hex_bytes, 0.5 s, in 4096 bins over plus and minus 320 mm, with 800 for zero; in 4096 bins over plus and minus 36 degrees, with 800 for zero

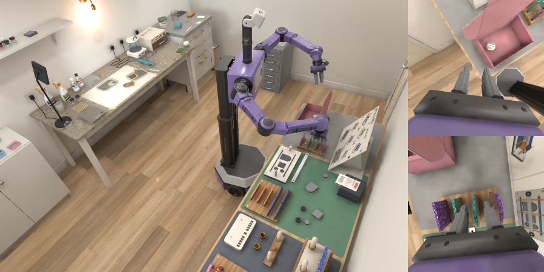R 602 1371 1285, 17 95 26, 84 0 -54, 36. L 718 1242 1748, 11 89 -44, -97 0 -25, 30. Base. Camera 1461, -8 70 71, 99 11 0

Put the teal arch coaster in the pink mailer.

80D7FF7DB800800800FEE800800800800800800AE2800800800
